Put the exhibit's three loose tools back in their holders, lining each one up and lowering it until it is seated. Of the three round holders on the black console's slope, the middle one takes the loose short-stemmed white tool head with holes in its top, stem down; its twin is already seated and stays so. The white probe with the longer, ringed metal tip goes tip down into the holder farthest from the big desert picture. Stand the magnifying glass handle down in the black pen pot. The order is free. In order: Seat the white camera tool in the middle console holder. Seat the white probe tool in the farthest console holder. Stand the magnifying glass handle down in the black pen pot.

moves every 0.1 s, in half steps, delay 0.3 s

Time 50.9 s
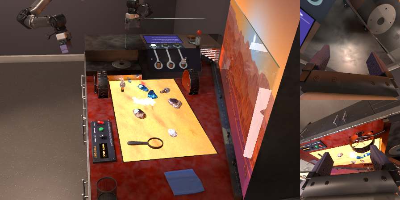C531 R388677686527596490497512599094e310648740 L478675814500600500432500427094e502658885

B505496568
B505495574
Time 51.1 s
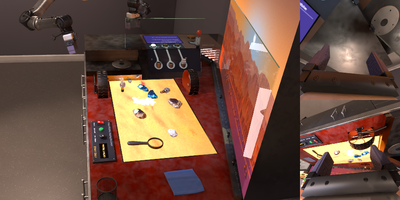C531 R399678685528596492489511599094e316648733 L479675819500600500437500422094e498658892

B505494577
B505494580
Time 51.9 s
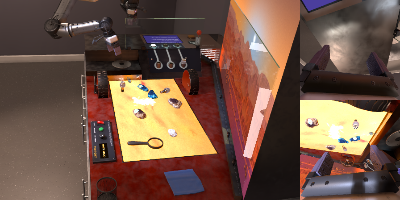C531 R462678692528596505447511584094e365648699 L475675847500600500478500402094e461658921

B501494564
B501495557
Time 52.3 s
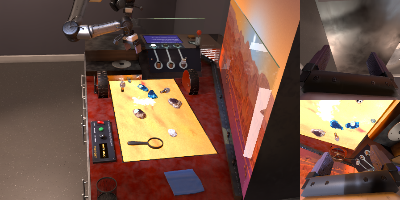C531 R489677705527596511430511571094e394648691 L468675859500600500500500400094e437658928

B500497533
B500498523
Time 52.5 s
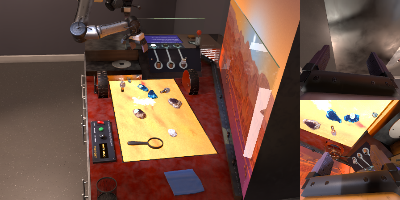C531 R498678711525596513424511564094e405648689 L464675863500600500508500400094e428658929

B500499513
hold
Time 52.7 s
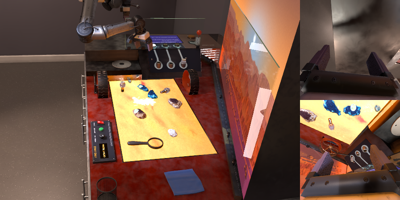C531 R505677716525596514421511560094e414648689 L462675866500600500514500401094e420658930

hold
hold
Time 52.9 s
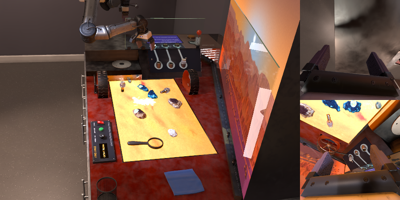C531 R507678719524596515419511557094e419648689 L460675868500600500517500401094e416658930

hold
R481498489500508500500
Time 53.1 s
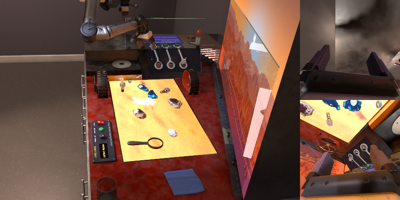C531 R508678719524596515419511557094e420648689 L460675868500600500517500402094e415658930

R458500478500520500500
R441514472502534498500
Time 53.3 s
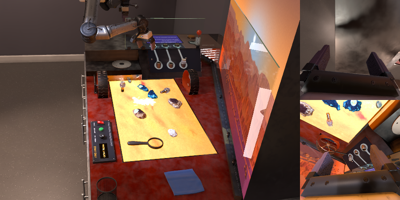C531 R508678719524596515419511557094e420648689 L460675868500600500517500402094e415658930

R437528469502546498472
R434542467504552497500
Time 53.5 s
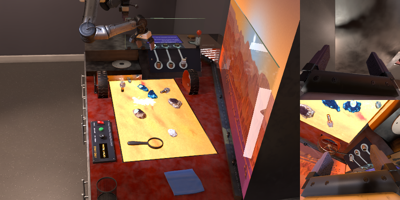C531 R505677717525596514421512561094e418648689 L460675868500600500517500402094e415658930

R434550465505554495500e404548598
R432562465505556495500e417568642
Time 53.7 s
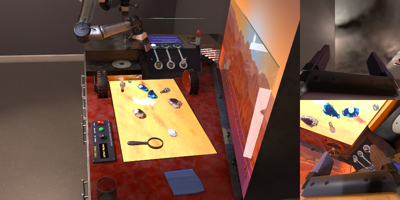C531 R499679714528595511431511571094e410649691 L460675868500600500517500402094e415658930

R435574469507556495500e438570665
R441582470507556493500e456550651
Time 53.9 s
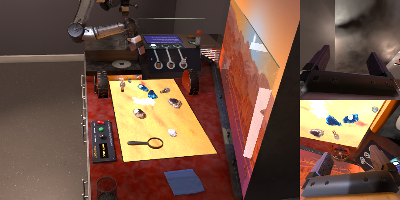C531 R492684711531595508447511584091e399652697 L460675868500600500517500402094e415658930

R450588469507554491500e477540642
R460596470508554489500e496532624
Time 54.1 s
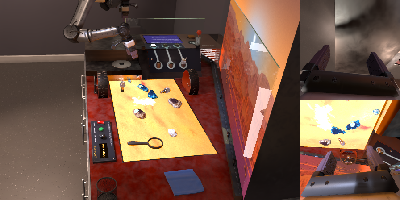C531 R484691707534594503466510593073e390659712 L460675868500600500517500402094e415658930

R473600478508550489500e517528611
R484594482505540491500e536526592
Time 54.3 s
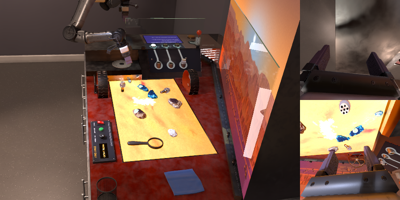C531 R478700703537593498486507599066e385665728 L460675868500600500517500402094e415658930

R498582488505530493500
R505562493503518496500
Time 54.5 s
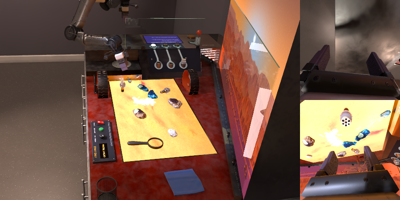C531 R474710701540592494506504600066e384668742 L460675868500600500517500402094e415658930

R507540495500506498500
R506518499
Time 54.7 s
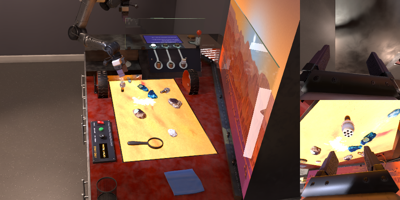C531 R472720699542590491520501598066e388671752 L460675868500600500517500402094e415658930

hold
R502500500
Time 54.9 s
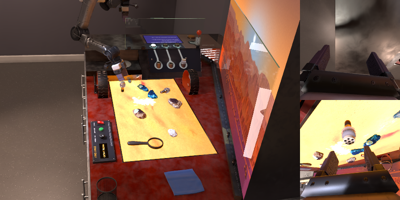C531 R472726698542590489525500597066e391672755 L460675868500600500517500402094e415658930

hold
R500504500
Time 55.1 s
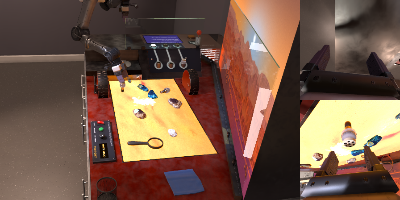C531 R473727698543590489524500597066e392672755 L460675868500600500517500402094e415658930

R499516504
R497530506
R497536506
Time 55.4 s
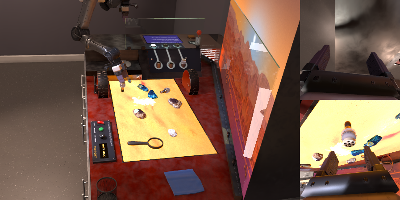C531 R473728698542590489524500597066e392673755 L460675868500600500517500402094e415658930

R500536502500500500460
R500532500500500500460
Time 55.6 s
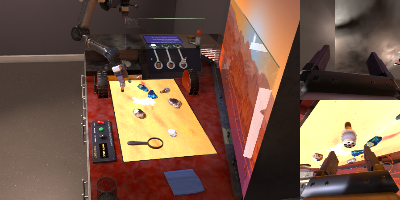C531 R473729698542590489524500597066e392673756 L460675868500600500517500402094e415658930

R500524500500500500460
R500514500500500500460
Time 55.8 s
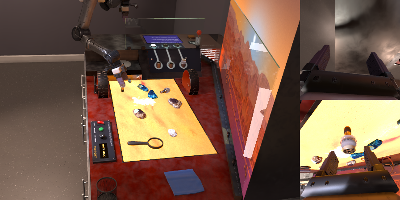C531 R473733699542590489524500597066e393673756 L460675868500600500517500402094e415658930

R500504500500500500460
R500500500500500500460
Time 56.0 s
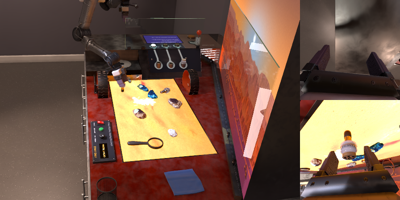C531 R473737699543590489524500597064e394673756 L460675868500600500517500402094e415658930

R498500500500502500490
R498500500500500500490
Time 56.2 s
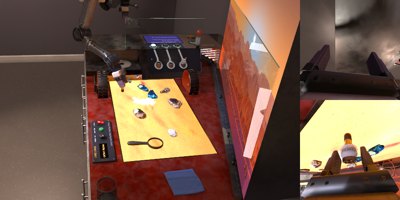C531 R473738699543590489524500597046e395673756 L460675868500600500517500402094e415658930

R500500500500500500490
hold
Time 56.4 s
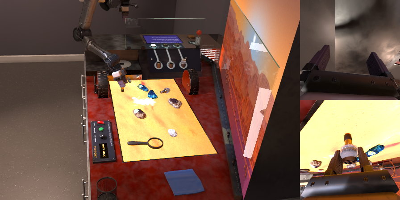C531 R473738699543590489524500597038e395673756 L460675868500600500517500402094e415658930

hold
hold
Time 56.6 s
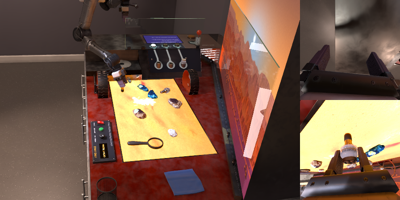C531 R473738699543590489525500597038e394673756 L460675868500600500517500402094e415658930

hold
R502476502e490496499
R505452507500498500500e486496498
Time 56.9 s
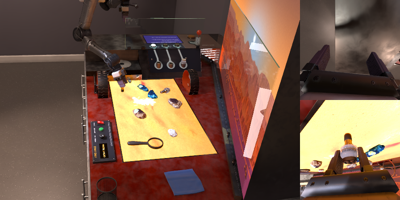C531 R473738699543590489525500597038e395673756 L460675868500600500517500402094e415658930

R525434522499488504500
R551428543499476508500
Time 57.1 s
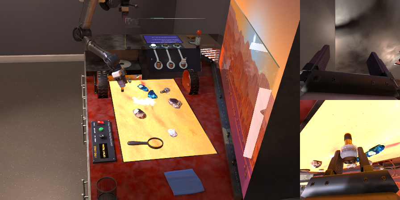C531 R473738699542590489525500597038e395673756 L460675868500600500517500402094e415658930

R571436560497462510500
R579452571496452512500
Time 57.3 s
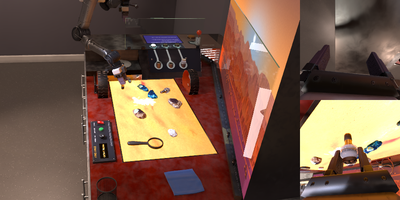C531 R473732700542590490523500597038e393673756 L460675868500600500517500402094e415658930

R581464573498448512500e548510458
R583468576499448510500e556510455
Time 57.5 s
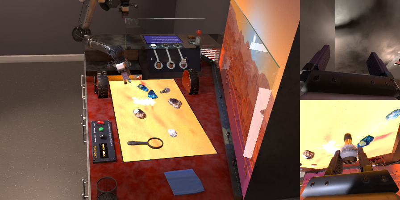C531 R480724705540591493513502599038e394673756 L460675868500600500517500402094e415658930

R584474578501446508500e568510459
R584478580503446508500e577508464
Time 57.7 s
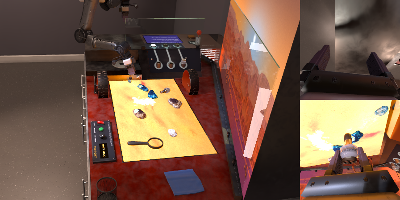C531 R488719713537593499494503600038e398674753 L460675868500600500517500402094e415658930

R584482580503446506500
R584484580503446504500
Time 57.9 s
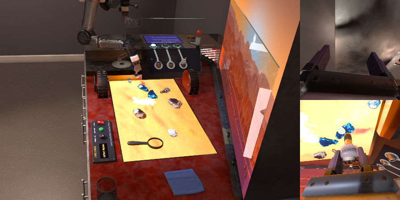C531 R497716721533594505474503597038e404676748 L460675868500600500517500402094e415658930

R584486582504446503500
R584488582506446501500
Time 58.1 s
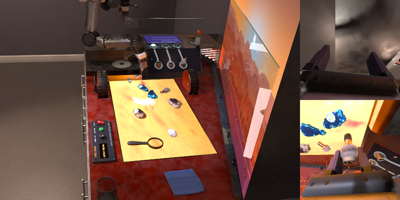C531 R506714730528595512455502589038e412677744 L460675868500600500517500402094e415658930

R584490582508446499500
R584490584508446497500
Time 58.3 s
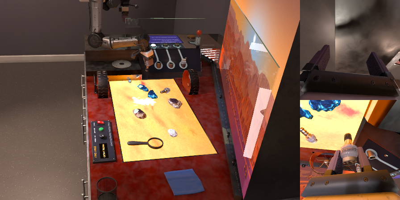C531 R515713739523595519438500579038e422677742 L460675868500600500517500402094e415658930

R583494586509446495500
R581496585511448495500
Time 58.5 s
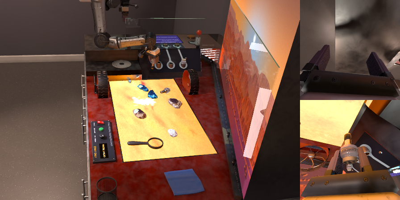C531 R525712748518595525424498564038e432676741 L460675868500600500517500402094e415658930

R579500585511452493500
R575502585511456493500
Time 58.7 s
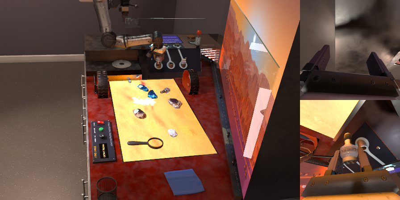C531 R534711756514594531412497547038e443675742 L460675868500600500517500402094e415658930

R562506577509468495500
R548508565507480495500
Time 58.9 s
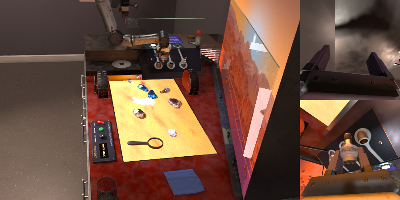C531 R542711766509593537404497530038e454672744 L460675868500600500517500402094e415658930

R530512548
R514512532
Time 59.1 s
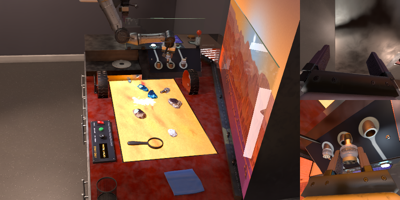C531 R550711775504591541401498514038e465668747 L460675868500600500517500402094e415658930

R504508515500500500500
hold
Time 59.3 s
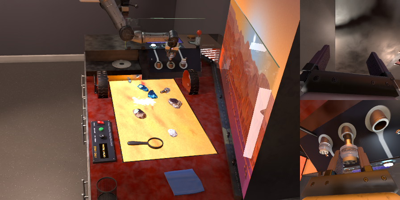C531 R555712781503590543400500508038e471665751 L460675868500600500517500402094e415658930

hold
hold
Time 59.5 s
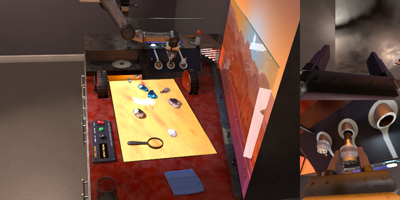C531 R556714784503590543400500508038e473664754 L460675868500600500517500402094e415658930

R501512510
R502522518
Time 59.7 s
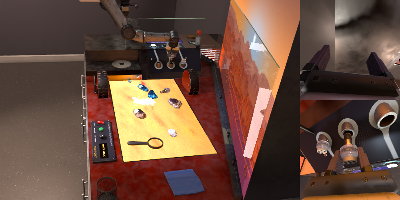C531 R556714784503590544400500508038e474664754 L460675868500600500517500402094e415658930

R500528516
R499530506
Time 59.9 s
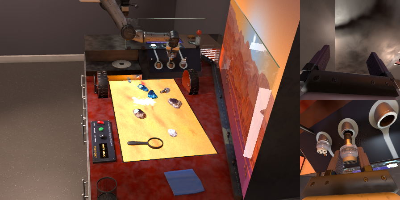C531 R556714784503590544400500508038e474664754 L460675868500600500517500402094e415658930

R500532498
R500532498
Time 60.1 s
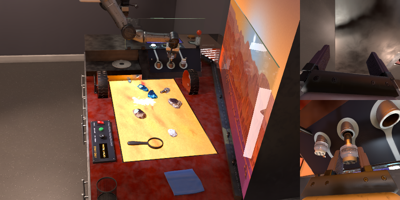C531 R556717786503590544400500508038e474663755 L460675868500600500517500402094e415658930

R500526500
R500522500
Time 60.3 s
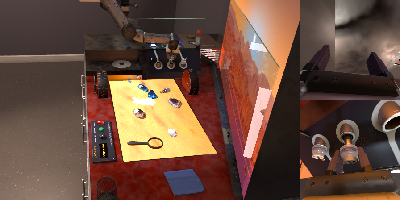C531 R556720787503590544400500508038e475663756 L460675868500600500517500402094e415658930

R500518500
R500516500
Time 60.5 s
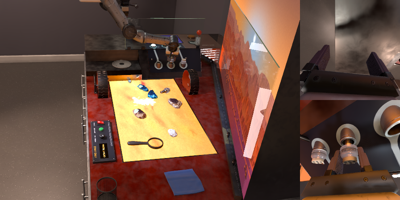C531 R556724786503590544400500508038e476663757 L460675868500600500517500402094e415658930

R500510500
hold
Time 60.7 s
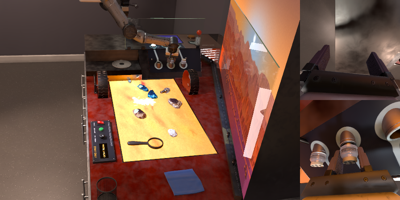C531 R556726786503590544400500508038e476662757 L460675868500600500517500402094e415658930

hold
R500502500500500500516
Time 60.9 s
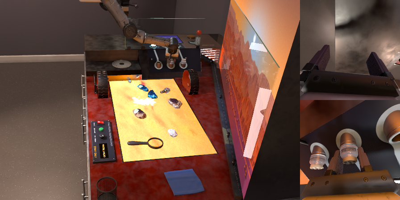C531 R556727786503590544400500508038e477662757 L460675868500600500517500402094e415658930

hold
hold
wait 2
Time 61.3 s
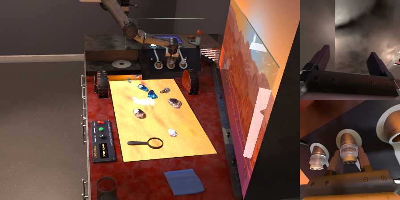C531 R556727786503590544400500508038e477662758 L460675868500600500517500402094e415658930

hold
hold
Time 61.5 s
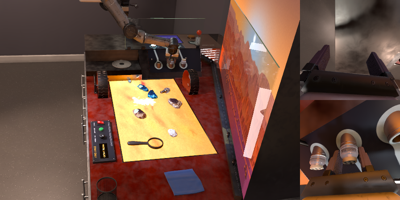C531 R556728786503590544400500508047e477662758 L460675868500600500517500402094e415658930

hold
R499474492
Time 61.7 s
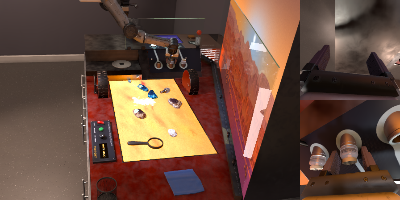C531 R556728786503590544400500508054e477662758 L460675868500600500517500402094e415658930

R496448481500498500500
R479428459500496500500e464522455
R460418440504492501540
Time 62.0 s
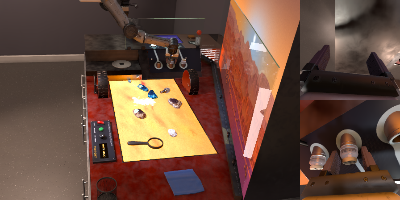C531 R556727786503590544400500508054e477662758 L460675868500600500517500402094e415658930

R436424423506486501500
R423436413506482501500
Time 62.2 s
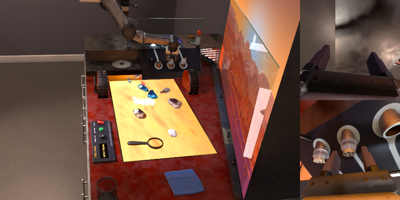C531 R556720784503590544400500507054e475663756 L460675868500600500517500402094e415658930

R415446410508482501500
R415452412508482501500
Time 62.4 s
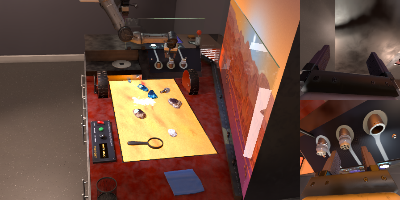C531 R550711777502589545400500504055e470666749 L460675868500600500517500402094e415658930

R424460421506484501500e442498420
R438468435506488501500e452482407
